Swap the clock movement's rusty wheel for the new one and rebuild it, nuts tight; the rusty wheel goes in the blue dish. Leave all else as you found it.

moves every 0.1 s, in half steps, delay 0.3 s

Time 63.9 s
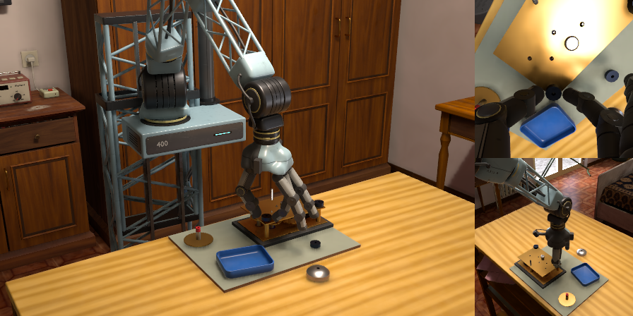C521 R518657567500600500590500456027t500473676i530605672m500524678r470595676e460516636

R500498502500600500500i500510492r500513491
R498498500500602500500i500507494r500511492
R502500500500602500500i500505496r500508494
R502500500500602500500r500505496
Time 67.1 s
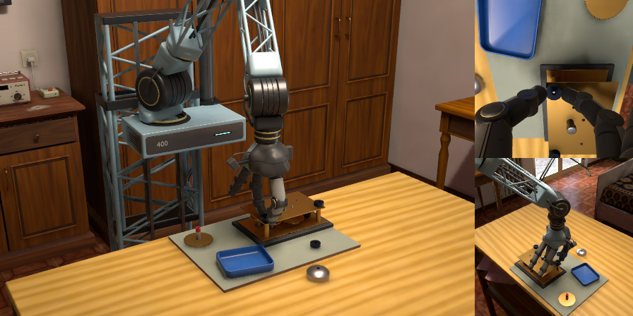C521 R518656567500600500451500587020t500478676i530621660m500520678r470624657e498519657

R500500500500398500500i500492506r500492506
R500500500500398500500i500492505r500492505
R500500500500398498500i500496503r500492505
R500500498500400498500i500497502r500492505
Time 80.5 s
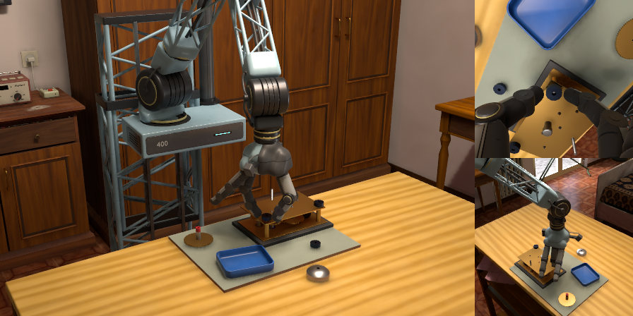C521 R518656567500600500418500557029t500473676i530624657m500525678r470625657e493517654

hold
hold
hold
Rt500501500m500498500
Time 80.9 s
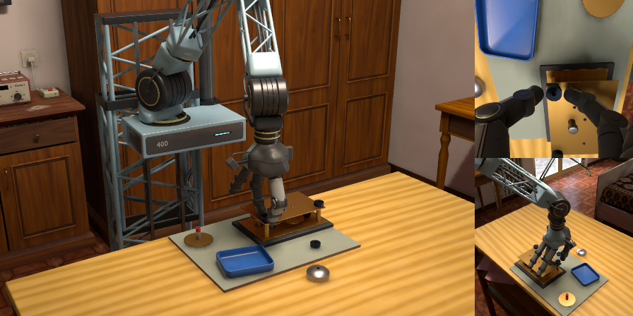C521 R518657567500600500457500590029t500473676i530624657m500525678r470625657e499519657

R498500500500498500500t500504500m500495500
R498500500500496500500
R498500500500496500500t500504500m500495500
R500500500500496500500t500504500m500499500
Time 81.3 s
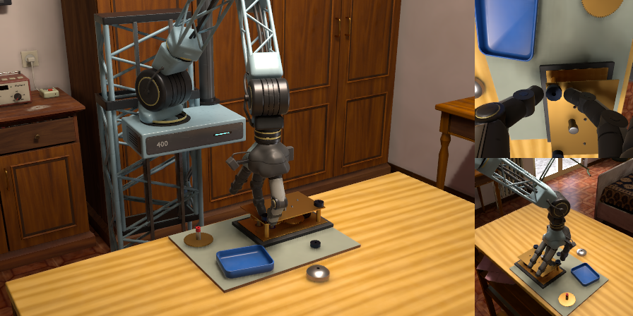C521 R518657567500600500457500590028t500473676i530624657m500525678r470625657e499519657

R502500500500490500500t500499500
R500500500500458500500t500502499m500494498r500498501
R500500500500422500500t500505498i500496504m500488496r500493506
R498500500500402500500t500508497i500491507m500485495r500493506
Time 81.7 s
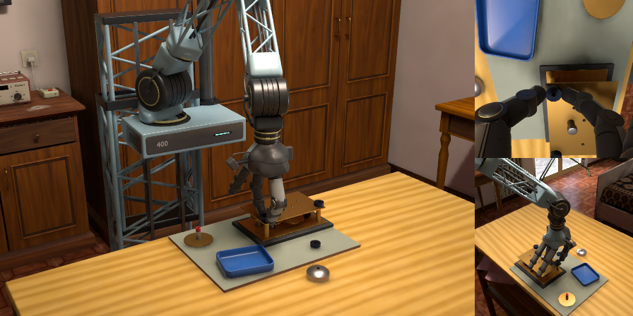C521 R518657567500600500455500589021t500477676i530624657m500521678r470625657e498519657

R500500498500398500500i500491507m500487495r500492506
R500498498500398498500i500492506m500487495r500492506
R500498498500398498500t500508498i500492506r500492506
R500500500500398500500i500492505r500492505
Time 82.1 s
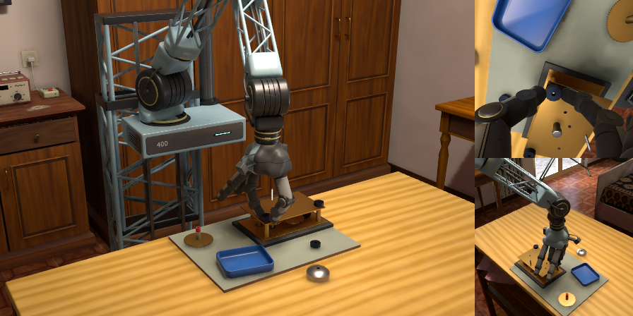C521 R518657567499600500416500554019t500477675i530618662m500519678r470619662e492517653

R500500500500398500500i500492505r500492505
R500500500500398500500i500492505r500492505
R500500500500398498500i500492505r500492505
R500500500500398500500i500493504r500492504
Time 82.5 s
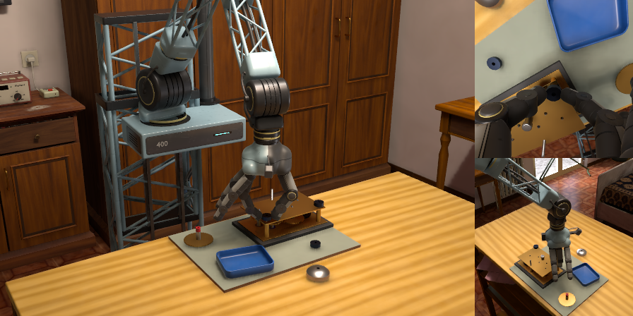C521 R518657567500600500400500494019t500477675i530610668m500519678r470610668e486516651

R500500500500398500500
R500500500500398500500
R500500500500398498500i500498501r500496501
R500500500500398498500
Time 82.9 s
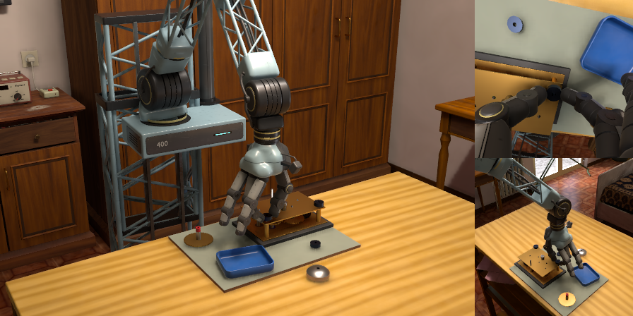C521 R518657567500600500428500430019t500478675i530601674m500519678r470600674e479515647

R500500500500398500500
R500500500500398500500
R500500500500398500500
R500500500500400500500
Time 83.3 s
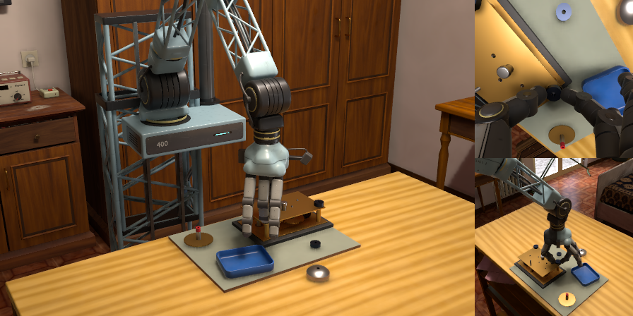C521 R518657567500600500500500400019t500477675i530598675m500519678r470594676e471515642

R500500500500400500500
R500500500500398500500
R500500500500404498500
R500500500500438498500
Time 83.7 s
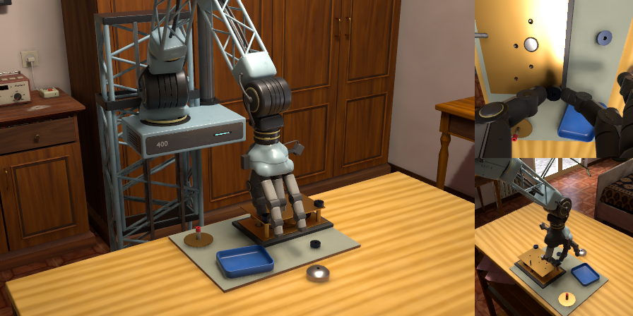C521 R518657567500600500559500419019t500477675i530598675m500519678r470594676e466515640

R500500500500474500500
hold
hold
hold
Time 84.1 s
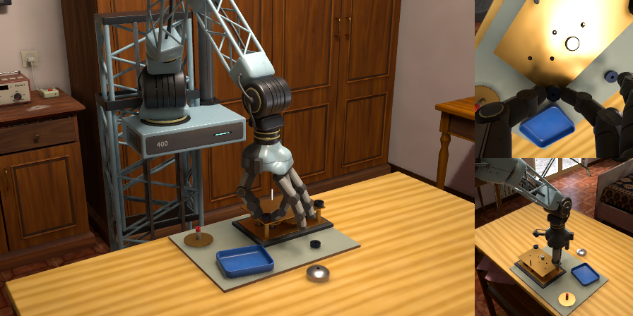C521 R518657567500600500595500468019t500477676i530598675m500519678r470594676e460516636

R500486500
R504472501
R526462500
R555464501
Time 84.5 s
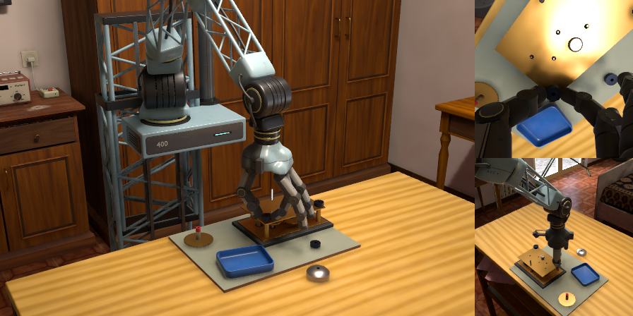C521 R518657567500600500595500470019t500477676i530598675m500519678r470594676e460516636

R585476501e532514489
R601488501
R609498503
R613504503
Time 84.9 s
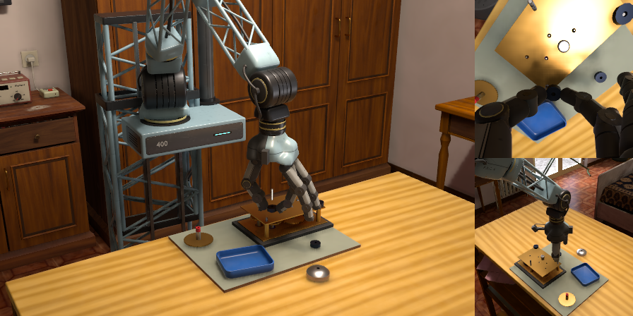C521 R525650567500600500595500469019t500477676i530598675m500519678r470594676e463516637

R607518504
R597536501
R575564501
R553580501
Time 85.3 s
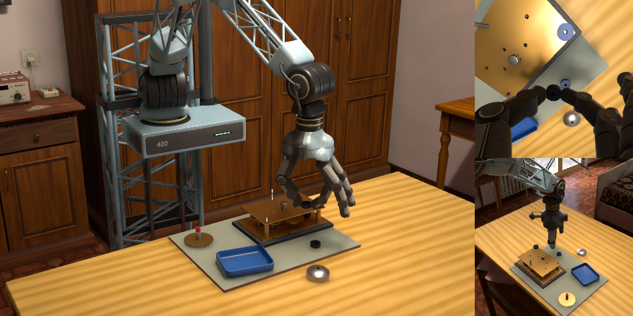C521 R544649567499600500595501469019t500477676i530598675m500519678r470594676e472521634

R526580502
R510564500
R500544502
R498526500
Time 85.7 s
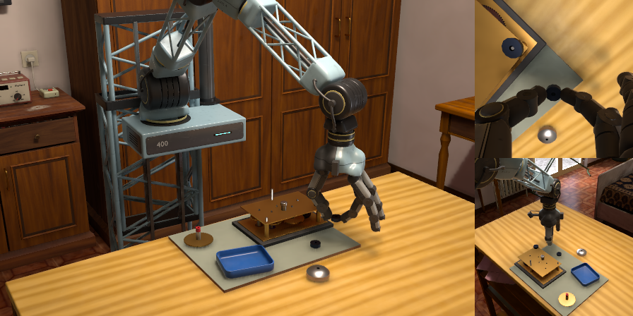C521 R561662568499600500595501469019t500477676i530598675m500519678r470594676e485532627

R498512500
R500504500
hold
hold
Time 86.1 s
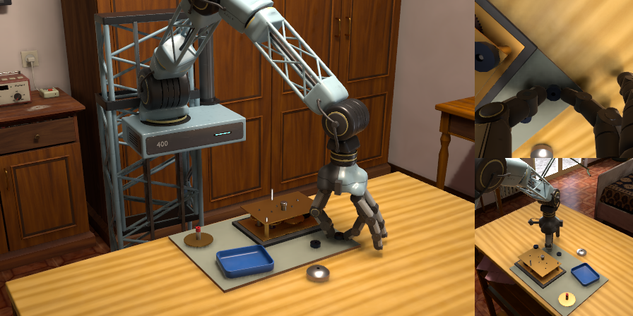C521 R561670568499600500595501470019t500477676i530598675m500519678r470594676e487535625

R500502500500502498500t500504498m500494498
Rt500499500m500499500
R500502500500504500500m500501500
R500502500500504500500t500499500
R500502502500504500500t500499500m500500499
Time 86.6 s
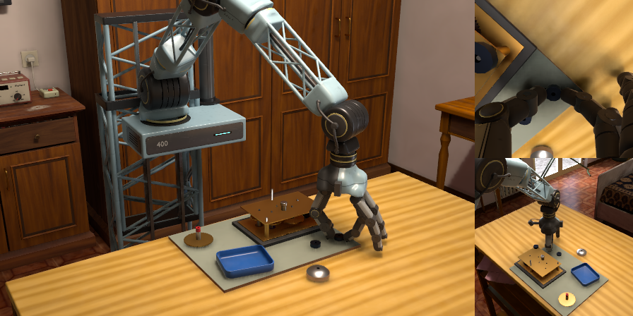C521 R561671568500600500595500469019t500477675i530598675m500519678r470594676e487535625

R498498502t500498500i500502499m500501499r500502499
R500480502t500494501i500505497m500505500r500506498
R498456502500502500500t500493500i500515491m500507500r500517491
R495424505500514500500t500496500i500516490m500505500r500518490
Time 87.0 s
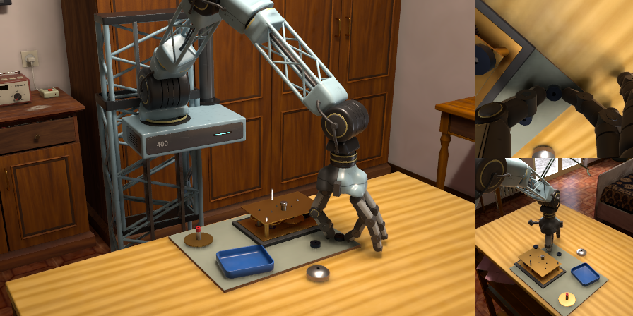C521 R561671568500600500594500467022t500476675i530598675m500522678r470594676e487535625

R489408514500530500500i500516489m500502500r500516490
R482416533502558500500i500513490r500513491
R473440548502582500500i500510492r500511492
R472466556502596500500r500508494
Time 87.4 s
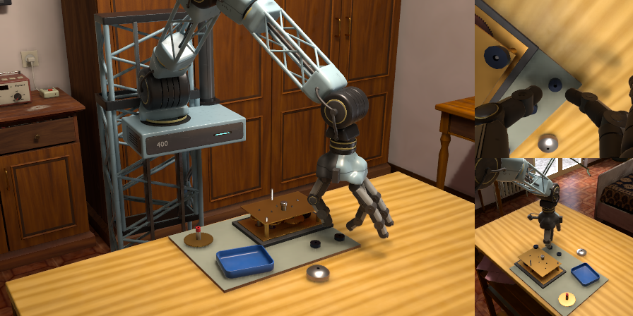C521 R561661568500600500592500461033t500471675i530612667m500527678r470611667e485531628

R470486558502598502500e500460561
R470500556502596502500i500501499
R471512550502590502500
R479512541500568500500r500500499
